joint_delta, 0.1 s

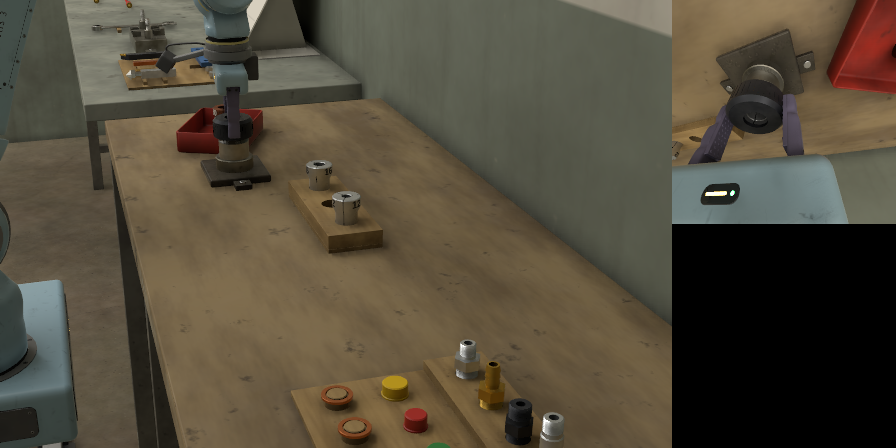R joints -40 18 -12 104 -14 69 13, 452 235 81, -1 0 -100, 11 99 0, 57. Torso joints 386. Camera 202 -1179 489, 26 89 -38, 96 -28 -1

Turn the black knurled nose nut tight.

R453520419478523516728491
